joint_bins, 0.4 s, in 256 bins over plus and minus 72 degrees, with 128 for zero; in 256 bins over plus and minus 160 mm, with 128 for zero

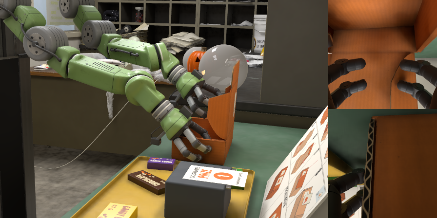R joints 0 12 24 41 12 -32 -87, 722 -193 23, 76 3 -65, -4 100 0, 5, tips 18 -9 129, 18 12 129, -18 12 127, -18 -9 130. L joints -27 17 25 45 -18 -43 -42, 720 -50 111, 81 -9 -57, 11 99 0, 48, tips 18 32 130, 18 -32 131, -18 -32 130, -18 31 131. Torso joints 766. Base. Camera 935 -1198 369, -31 93 -22, 95 32 3

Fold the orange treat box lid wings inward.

128 129 127 127 129 128 127 0 128 128 128 128 128 128 128 128 128 128 128 128 139 94 147 151 161 128 87 97 128 128 128 128 128 128 128 128 128 128 128 128 128 128 128 128
